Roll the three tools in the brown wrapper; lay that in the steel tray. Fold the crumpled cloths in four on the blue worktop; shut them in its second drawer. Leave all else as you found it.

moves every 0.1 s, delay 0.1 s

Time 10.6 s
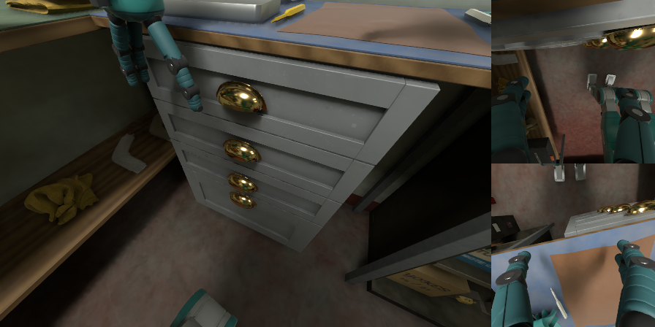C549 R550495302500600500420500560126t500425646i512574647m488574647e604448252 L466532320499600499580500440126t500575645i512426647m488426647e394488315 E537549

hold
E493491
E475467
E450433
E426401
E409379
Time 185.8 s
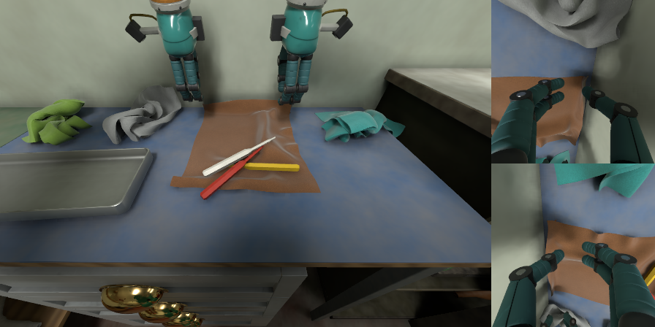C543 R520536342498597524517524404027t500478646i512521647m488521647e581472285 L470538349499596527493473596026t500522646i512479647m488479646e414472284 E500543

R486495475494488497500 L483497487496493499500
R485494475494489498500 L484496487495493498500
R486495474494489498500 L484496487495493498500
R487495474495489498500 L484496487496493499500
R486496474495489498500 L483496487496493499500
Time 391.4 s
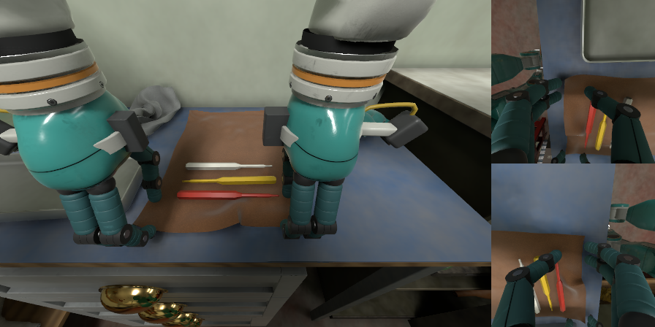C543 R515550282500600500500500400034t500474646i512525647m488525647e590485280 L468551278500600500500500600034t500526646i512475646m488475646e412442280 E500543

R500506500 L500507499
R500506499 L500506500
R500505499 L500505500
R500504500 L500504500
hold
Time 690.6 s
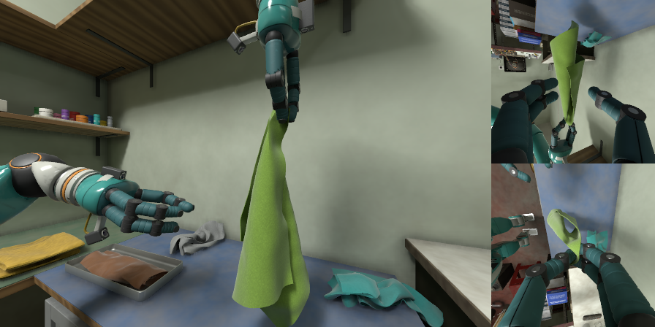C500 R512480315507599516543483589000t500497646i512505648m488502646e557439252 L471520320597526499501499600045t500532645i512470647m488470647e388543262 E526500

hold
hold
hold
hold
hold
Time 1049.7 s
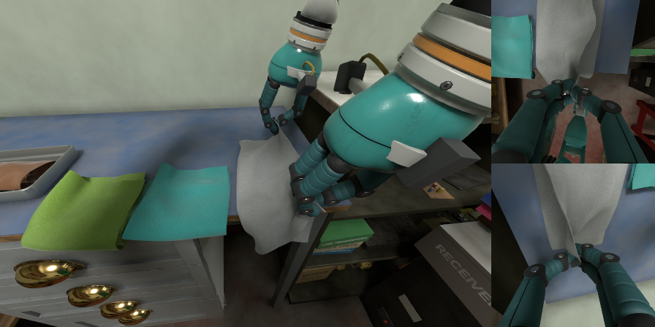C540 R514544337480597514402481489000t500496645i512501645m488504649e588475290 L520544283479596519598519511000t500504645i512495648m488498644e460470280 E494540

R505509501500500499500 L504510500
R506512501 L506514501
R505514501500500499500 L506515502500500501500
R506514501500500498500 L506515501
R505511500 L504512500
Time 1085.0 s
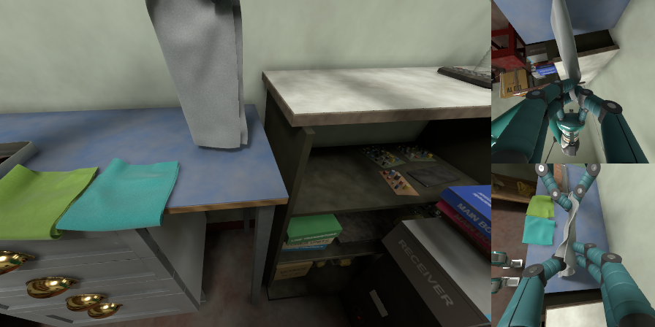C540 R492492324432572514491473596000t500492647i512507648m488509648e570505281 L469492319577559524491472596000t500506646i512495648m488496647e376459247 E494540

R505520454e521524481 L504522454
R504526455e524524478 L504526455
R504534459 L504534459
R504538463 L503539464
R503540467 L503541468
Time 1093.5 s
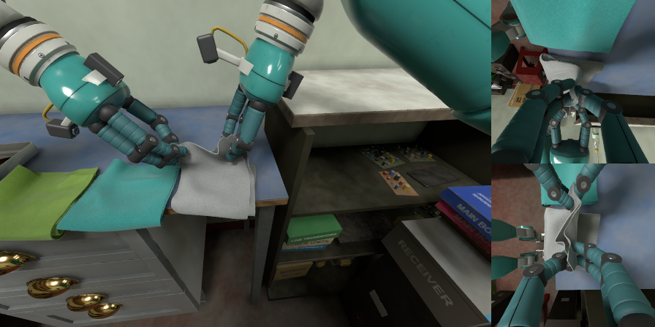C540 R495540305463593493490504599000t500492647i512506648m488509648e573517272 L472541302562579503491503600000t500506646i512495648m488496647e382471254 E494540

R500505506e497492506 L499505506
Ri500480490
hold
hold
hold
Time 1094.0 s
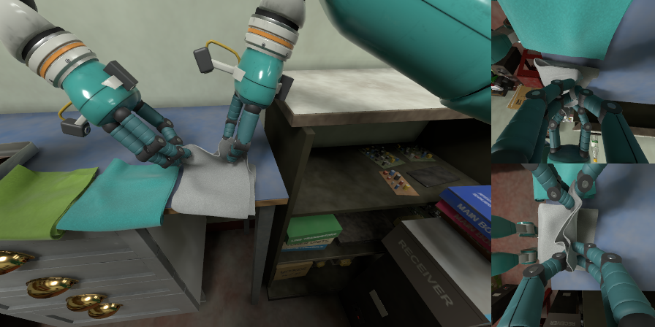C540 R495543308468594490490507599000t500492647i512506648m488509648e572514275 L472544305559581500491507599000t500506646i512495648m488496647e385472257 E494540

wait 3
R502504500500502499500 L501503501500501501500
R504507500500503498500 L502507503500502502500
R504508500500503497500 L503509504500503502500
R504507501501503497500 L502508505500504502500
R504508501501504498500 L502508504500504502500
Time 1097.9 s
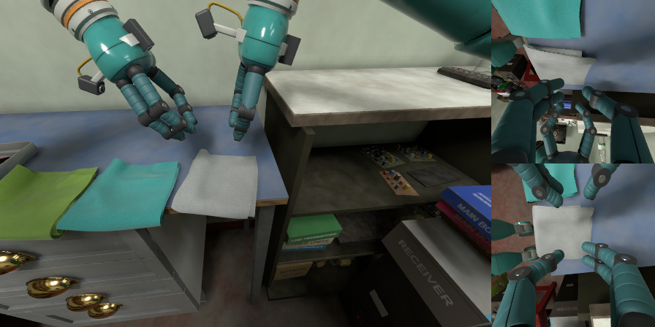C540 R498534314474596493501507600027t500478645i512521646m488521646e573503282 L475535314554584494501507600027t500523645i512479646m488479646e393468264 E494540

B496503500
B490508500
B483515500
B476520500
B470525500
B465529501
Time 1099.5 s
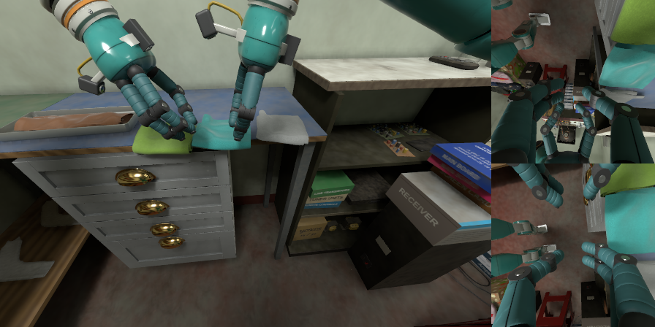C540 R497534313474596494501507600027t500478645i512521646m488521646e572503281 L474535313554584494501507600027t500523645i512479646m488479646e392469264 E494540

B485512500
B492506500
hold
hold
hold
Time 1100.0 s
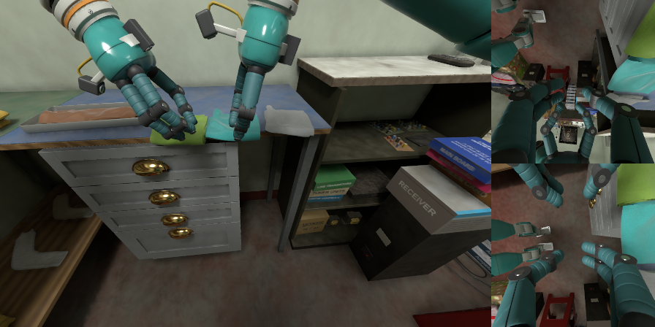C539 R499534318474596494500507600027t500478645i512521646m488521646e575503286 L476535317554584494501507600027t500523645i512479646m488479646e395469268 E494540

hold
hold
R500503500 L500503499e499507500
R500511499499500500500e500512502 L500512499498500500500e496525502
R500520499498500500500e500525506 L500521498e493540504
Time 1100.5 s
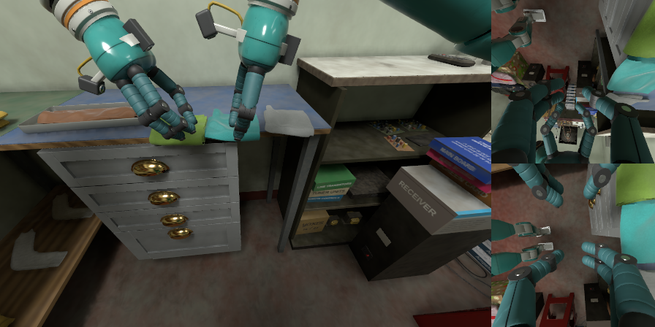C539 R499535317474596493500507600027t500478645i512521646m488521646e574505286 L476536317554584494501507600027t500523645i512479646m488479646e394473268 E494540

R500525499498500500500e500534509 L500526499498500500500e490548506
R500524500499500500500e500535510 L500525501e490548506
R500525500e500534509 L500525500e492546505
R500521500e500531509 L500521500e493539504
R500518500e500529509 L500518500e494534504
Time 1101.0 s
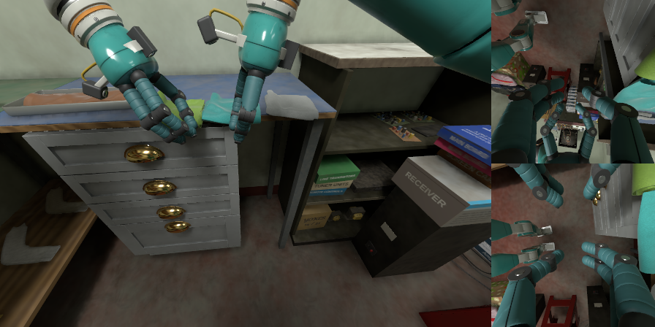C539 R498536316474596491501510599027t500478645i512521646m488521646e573510289 L475537316554584491502510600027t500523645i512479646m488479646e388485271 E494540

R500519500501500500500e499529508 L500518501e495534504
R500520500e499529507 L501520501e496534503
R500518501e498527507 L501519500e497532503
R500517501e498525506 L500517500501500500500e497530502
R500516501e498524506 L500516501e498528502
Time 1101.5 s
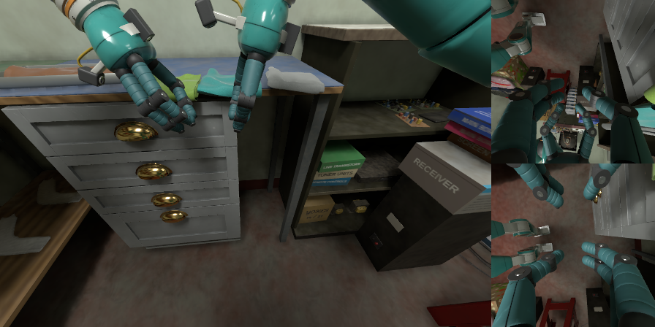C540 R498532318474596491500509600027t500478645i512521646m488521646e573509294 L475533318554584492501509600027t500523645i512479646m488479646e387485274 E494540

R500517500501500500500e499524505 L500517501e499529502
R499518500e499524504 L500518500e499530502
R499519501e498524504 L500519500501500500500e500530501
R500518501e498523504 L500518501e500529501
R500517500501500500500e499522504 L500517501e501529501
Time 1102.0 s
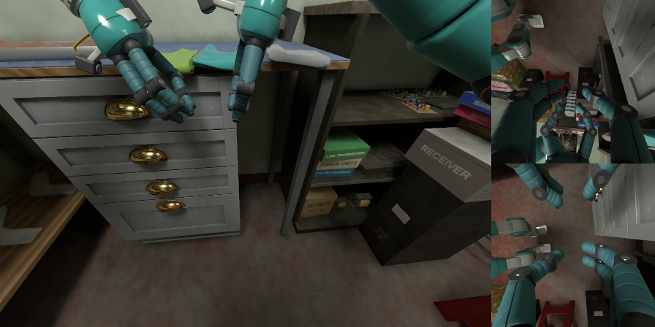C541 R500530318474596493501508600027t500478645i512521646m488521646e574511296 L477531318554584493501508600027t500523645i512479646m488479646e388490275 E494540

R500513500e498520505 L501512500e501527502
R500506501e498512504 L501507500e502519501
L500501501501500500500e502509500
hold
hold
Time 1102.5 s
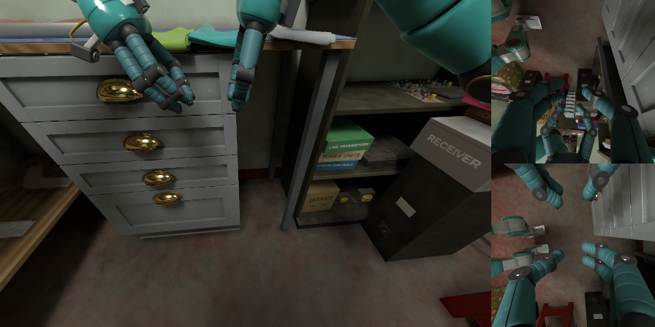C540 R496525319474596493500507600027t500478645i512521646m488521646e570509299 L473526318554584494500507600027t500523645i512479646m488479646e386492275 E494540

hold
hold
E504494
E518472
E539439
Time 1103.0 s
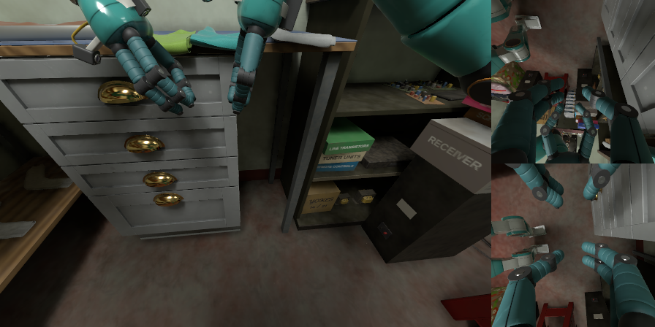C540 R496526319474596493500507600027t500478645i512521646m488521646e570509298 L474527318554584494501506600027t500523645i512479646m488479646e386492275 E495538

E560407
E573387
E575385
E564400
E544432
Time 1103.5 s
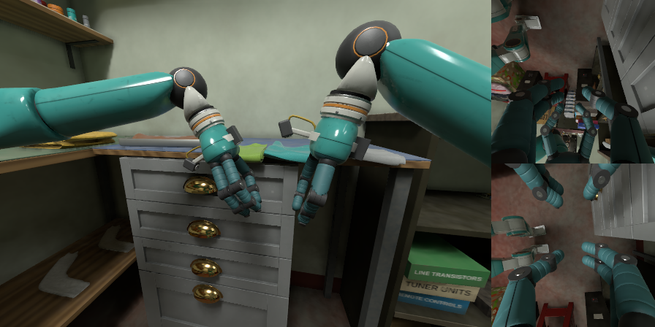C514 R524533317473596501529507595027t500478645i512521646m488521646e589517276 L502534323550584479529507595027t500523645i512479646m488479646e405499307 E516507

hold
hold
hold
hold
hold
hold
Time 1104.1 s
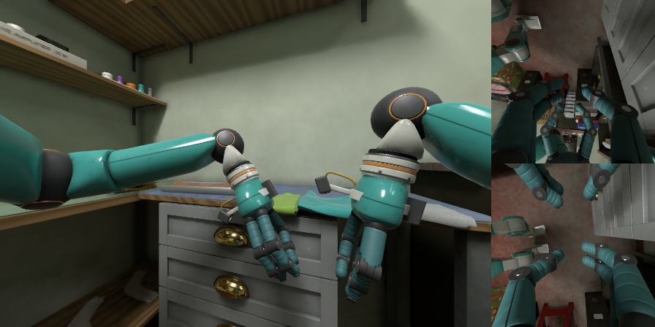C500 R540541313474596505544507590027t500478645i512521646m488521646e598525262 L520542323546584471544507589027t500523645i512479646m488479646e422507322 E520500

hold
Le498493502
Le496484505
Le495478506
Le496478506
Le497479505
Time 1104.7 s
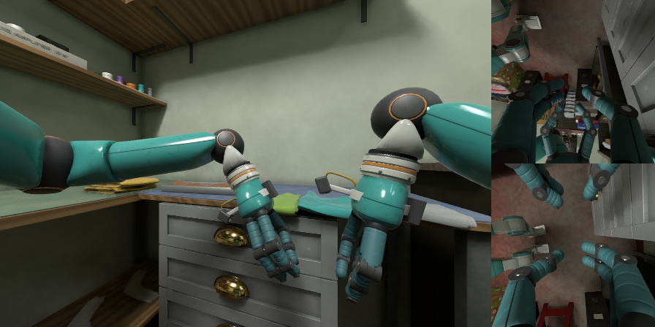C500 R540541313474596505544507590027t500478645i512521646m488521646e598525262 L520542323546584471544507589027t500523645i512479646m488479646e420502324 E520500

Re509490501
Re520479502
Re523472503
Re522470503
Re520469503
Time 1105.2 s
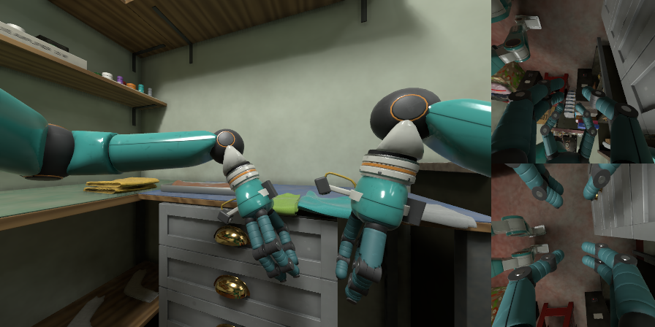C500 R540542313474596505544507590027t500478645i512521646m488521646e604517263 L520542323546584471544507589027t500523645i512479646m488479646e419497325 E520500

Re518469503
R501500500t500497500i500503500m500503500e516469502 Lt500503500i500497500m500497500
R502500500500501502500t500496500i500504500m500504500e511483498 L499502501502499499500t500511500i500489500m500489500
R503499500501503504500e508500492 L497504503504499499500t500512500i500488500m500488500
R505499499501506507500 L494508505508498498500
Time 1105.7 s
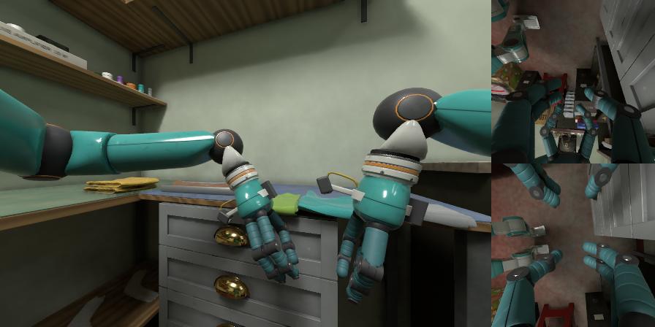C500 R541541313471596507546508589033t500474645i512524646m488525646e614503263 L519543323547584474544504590044t500531646i512470646m488471647e418497325 E520500

R508498499502509509500 L493511507511497497500
R509498499502510510500 L492513507513497496500e483497493
R508498499502510510500 L492513507513497496500e483498492
R508498499502510511500 L492512508513497496500
R508498500502510511500 L491513508513497496500
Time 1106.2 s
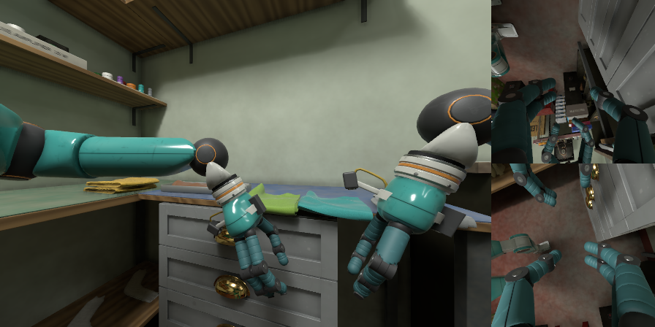C500 R545540313457589516559514580034t500474645i512525646m488525646e621507252 L515550328554584496538480590052t500535645i512466646m488466647e410497321 E520500

R509499500502511510500 L491513507513497497500
R509498499502511510500 L492512507513497497500
R508498499502510511500 L492512507513496496500
R508499499502510511500 L492513507513496496500
R508499499502510510500 L492512507513497496500
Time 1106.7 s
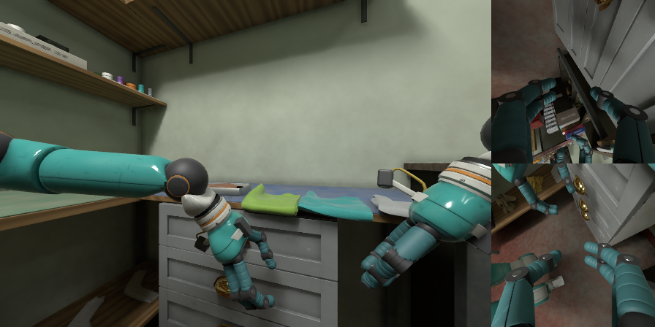C500 R549539313445578529570524568034t500474645i512525646m488525646e626511238 L511557332559579519530457585052t500535645i512466646m488466647e403501315 E520500

R508498499502510510500 L492512506513497496500
R508498499502510511500 L491512506513496497500
R508499499502510511500 L491512506513496497500
R508499499502510510500 L492511506513497496500
R508498499502510510500 L492512505513497496500
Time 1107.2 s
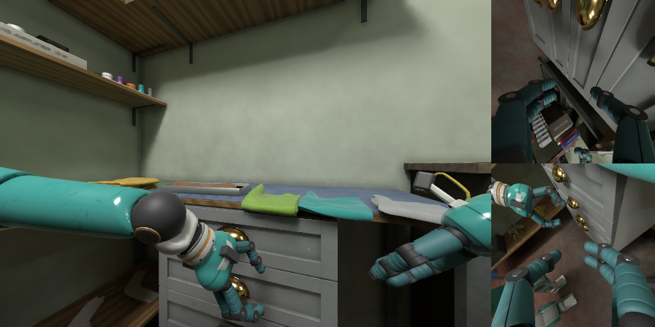C500 R553538312438566542575535556034t500474645i512525646m488525646e628514228 L507562336562569538523438575052t500535645i512466646m488466647e398508309 E520500

R508498499502510510500 L491512505513496497500
R508499499502511511500 L492511504513496497500
R508499499502511511500 L492511505513496496500
R507498499502510510500 L491512505513496496500
R507498499502510510500 L491511504514496497500
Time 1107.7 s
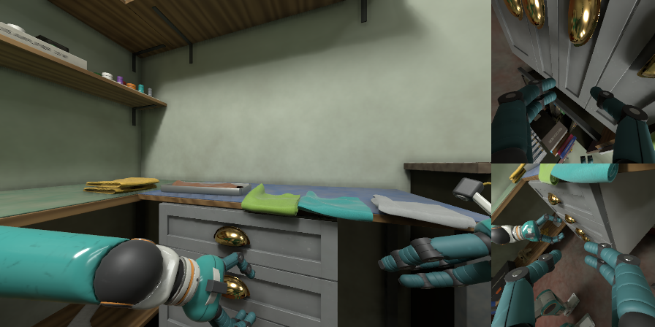C500 R557537312436552556577548543034t500474645i512525646m488525646e628518215 L502568339563553557513421559052t500535645i512466646m488466647e394520297 E520500

R507499499502510510500 L491510504514496497500
R508499500503510510500 L491510503513496496500
R507498500503510511500 L491511503513496496500
R507499499502511511500 L491511503513496497500
R507499499502511510500 L492510503513496497500
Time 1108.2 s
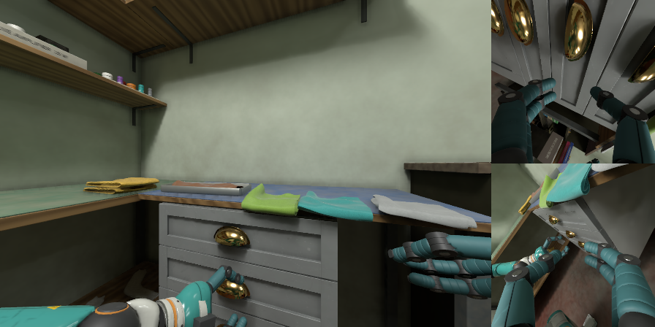C500 R561535312440536571573562530034t500474645i512525646m488525646e624525202 L497573342560531573503407537052t500535645i512466646m488466647e394536275 E520500

R507498499502510510500 L492510503513496497500
R507498499502510510500 L491510503514496497500e516524459
R507499499502510511500 L490511503514496497500e518520466
R507499499502510511500 L491511503513496497500e516514479
R507498500502510510500 L492510504513496497500e511507497
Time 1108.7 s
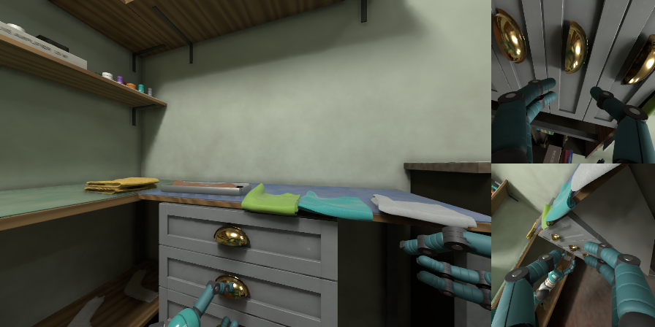C500 R566534312449522583564575519034t500474645i512525646m488525646e617533193 L492579344556509583496401513052t500535645i512466646m488466647e402547256 E520500

R506498500502511510500 L492509505513496497500e507503510
R507498500502511510500 L492509505513497496500e508503514
R507499499502510510500 L493509505513497496500e512505514
R506498499503510510500 L493509505513496497500e515506514
R506498500503510511500 L493509506513496497500e518507513
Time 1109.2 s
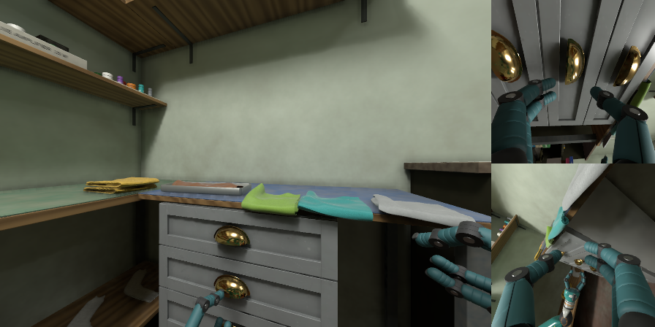C500 R569533312461512591553584512034t500474645i512525646m488525646e606541187 L488583346550487585490401491052t500535645i512466646m488466647e406549261 E520500

R507498500502510511500 L494507505511497497500
R507498500502511510500 L496505504507498498500
R507498500502511510500 L497503502504499499500
R506498500502510510500
R506498500502510510500
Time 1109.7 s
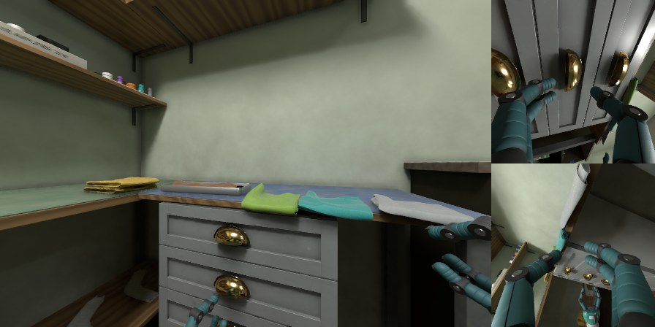C500 R573531312478502598537593507034t500474645i512525646m488525646e586552183 L485585348546473584487404476052t500535645i512466646m488466647e413551266 E520500

R506497500502510511500
R506497500502510511500
R507498500502511510500
R506498500502511510500
R506497500502510510500
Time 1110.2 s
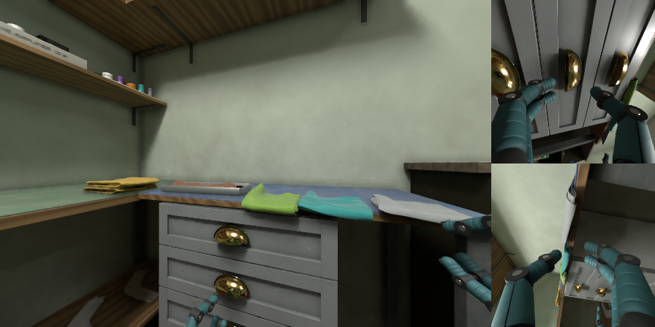C500 R578530312498495600519598505034t500474645i512525646m488525646e564557185 L485585348546473584487404476052t500535645i512466646m488466647e413552266 E520500

R507497500502510510500
R507498500502510510500e462498510
R505498500502508509500e472497507
R503498500501506506500e482497505
R502499500500504503500
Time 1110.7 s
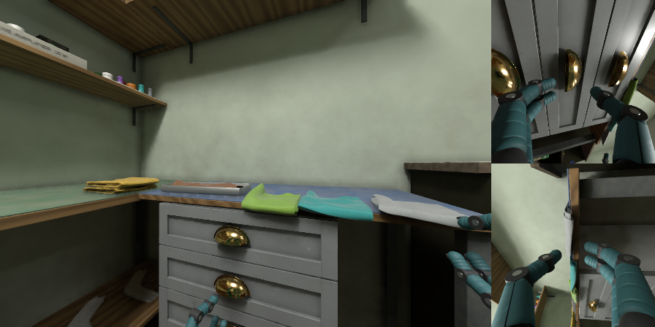C500 R581529312516493599503600507034t500474645i512525646m488525646e544557189 L485585348546473584487404476052t500535645i512466646m488466647e413552266 E520500

hold
hold
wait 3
R500499501 L501499500
hold
hold
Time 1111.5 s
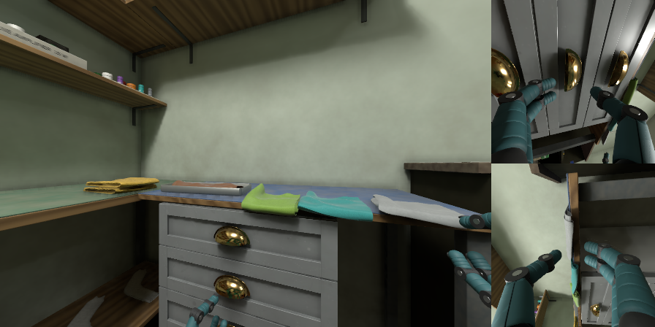C500 R582529312518493598502600506034t500474645i512525646m488525646e540557191 L486585348546473584487404476052t500535645i512466646m488466647e413552266 E520500

hold
E499506
E497527
E494558
E491586
E490597
E491586
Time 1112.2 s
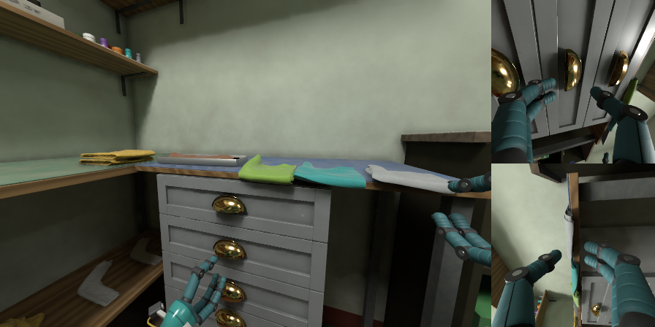C509 R578524310517493598502600506034t500474645i512525646m488525646e538553188 L481581345545473585487404476052t500535645i512466646m488466647e410547262 E519511

E494556
hold
hold
hold
hold
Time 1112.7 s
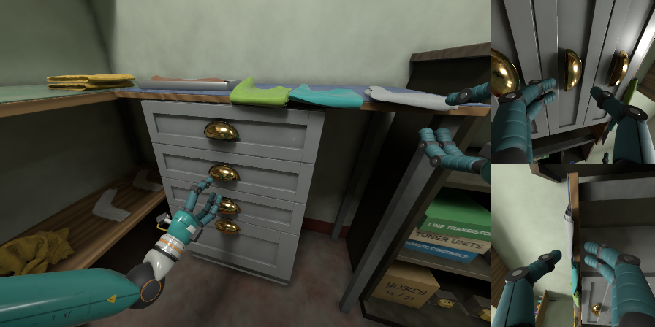C528 R575517317511493599501600506034t500474645i512525646m488525646e542546193 L477574346541473587489404475052t500535645i512466646m488466647e410540260 E517528

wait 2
L501500502500499500500t500496500i500504500m500504500
L502500504t500490500i500510500m500505500
L502500507500499500500t500495500i500505500m500505500
L502500508500498500500t500495500i500505500m500505500
L503499508501498499500t500497500i500503500m500505500
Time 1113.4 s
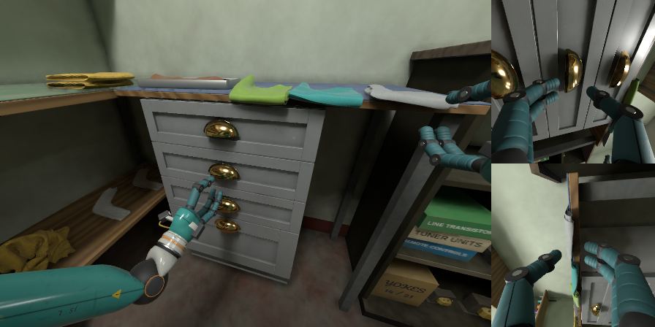C529 R575513317512493599501600506034t500474645i512525646m488525646e541542193 L478570349540473588489404475039t500528645i512473646m488471647e412537262 E517529

L504498508501498499500t500498500i500501500m500501500
L504496508500498500500t500491498i500506499m500506499
L503496507500498500500t500497500i500502500m500502500
L503496507t500492498i500506499m500507499
L503497508t500504501i500499501m500500501
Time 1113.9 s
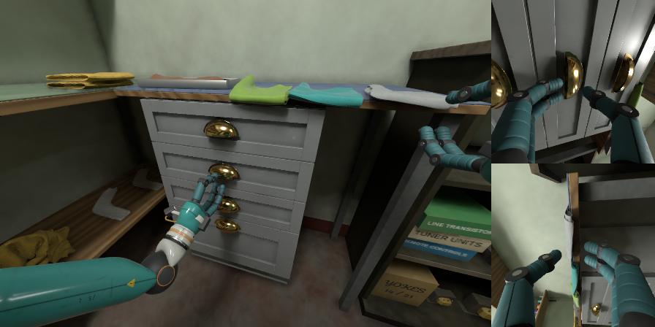C529 R575513317512493599501600506034t500474645i512525646m488525646e541542193 L479568353537471589489404474028t500521645i512477646m488476646e414538264 E517529

L503497508
L503496507t500505501
L502494506
L501493506m500499500
L501494505
